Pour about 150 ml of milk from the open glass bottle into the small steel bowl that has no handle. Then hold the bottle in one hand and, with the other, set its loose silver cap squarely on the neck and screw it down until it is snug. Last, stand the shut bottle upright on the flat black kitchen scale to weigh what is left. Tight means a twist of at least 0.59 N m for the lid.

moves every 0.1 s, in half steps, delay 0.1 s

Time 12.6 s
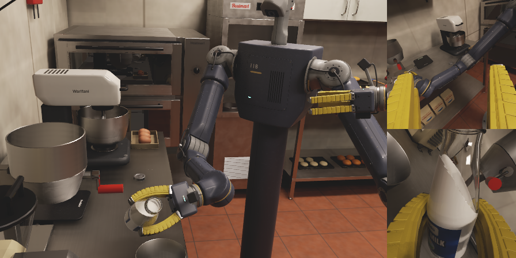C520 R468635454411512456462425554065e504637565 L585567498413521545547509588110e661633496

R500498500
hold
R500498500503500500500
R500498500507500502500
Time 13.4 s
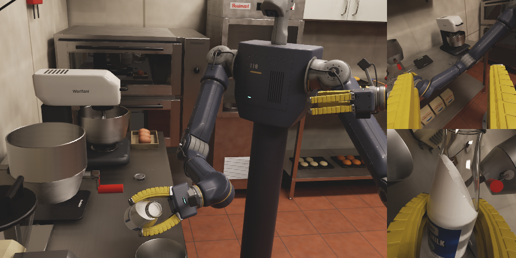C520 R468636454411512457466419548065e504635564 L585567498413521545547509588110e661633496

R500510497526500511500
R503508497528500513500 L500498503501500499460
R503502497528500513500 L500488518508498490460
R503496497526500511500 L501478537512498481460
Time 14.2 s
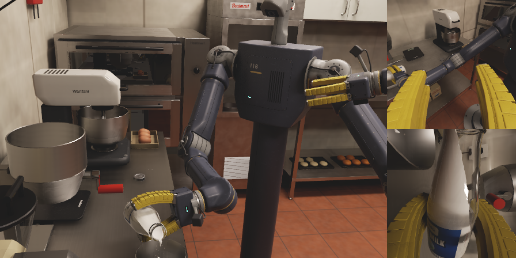C520 R469637453409512461481403516065e505631560 L585560509418533546544487589067e658621487

R500492500506500503500 L490468558521496467500e457436455
R500494500504500502500 L487470557521494467500e453434457
R500496500503498500500 L483472559521494467500
R500496500503498500500 L479474557521494467500
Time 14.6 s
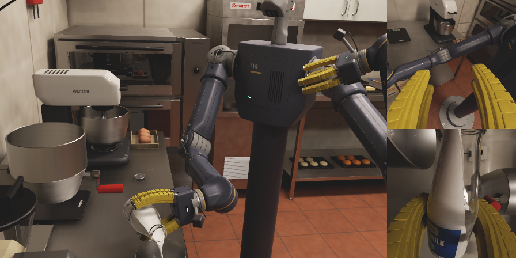C520 R469636453409512461482402512065e504631560 L582553522427547549533461586067e648607477

R499496501504500502500 L475476555520494466500
L472478555519492464500
R500496500501500501500 L468482554517492465500e415436477
R501494501501500501500 L463484552517492465500
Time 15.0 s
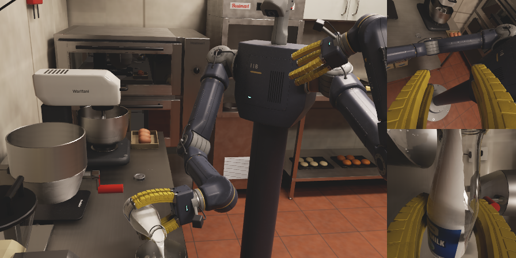C520 R469636453408512462483402510065e504631560 L577549533436556552518445582067e633592471

R501494501503500500500 L458488552517490465500
L455492552514488465500
R500496500503500500500 L451496550514488465500
L445498547514488465500e406462509
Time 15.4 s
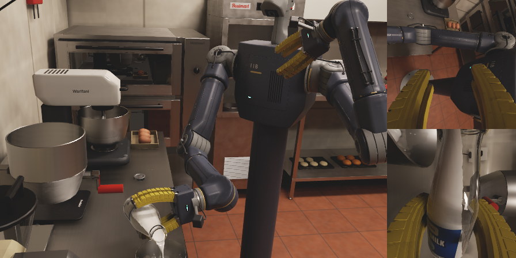C520 R469635453408512462484402508065e504630560 L567547545449567555493434574067e615580470

R501494499501500501500 L441502545512488465500e406468515
R500494500501498501500 L437508544509488465500
R500494500503498500500 L431514540509486465500
R500496500503500500500 L426518540506484465500
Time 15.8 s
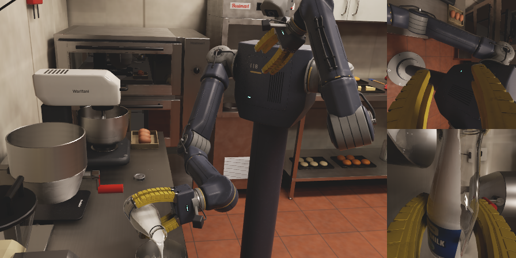C520 R469635453408511462485401507065e504630560 L555548553461573556472433569067e596574474

L420526537505482466500
R501496501503500500500 L418532534502482466500e426490532
R501496501503500500500 L412540528502482466500
R499496501503500500500 L408546527499480466500
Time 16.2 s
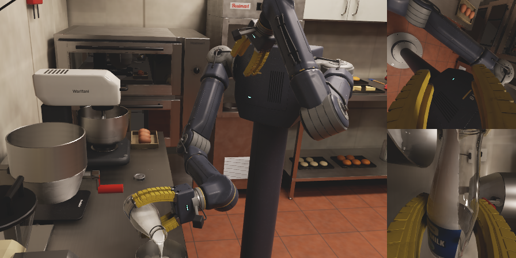C520 R469634453408511462486401505065e504630559 L536555561477581554445443561067e581571480

R500496500501500501500 L406552521496478469500
R500494500501500501500 L404558516493478471500
R500494500503500500500 L405564511493478474500
R500494500503500500500 L406570507491476475500e450502534
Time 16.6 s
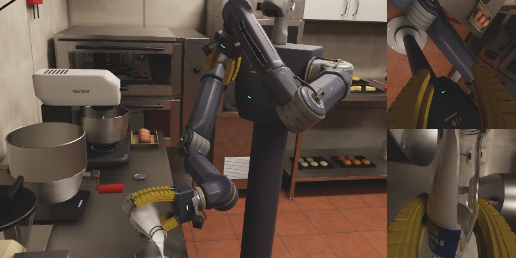C520 R469634453408511463487401503065e504630559 L516567565489587548425461553067e569569487

L409572501488476478500e453504534
R503496500501500501500 L411576497485476481500
L414580491485476484500
R500496500503500500500 L417582489487476485500
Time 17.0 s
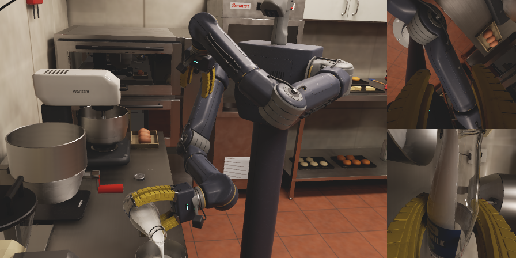C520 R469634453408511463488401502065e504629559 L498583565496592539412479542067e559569494

R499500501499500499500 L420584486485478487500
R500506500490500495500 L423586483482478489500
R501512501482500492500 L426590481482476492500
R500516500475500487500 L430592477482476492500e464526538
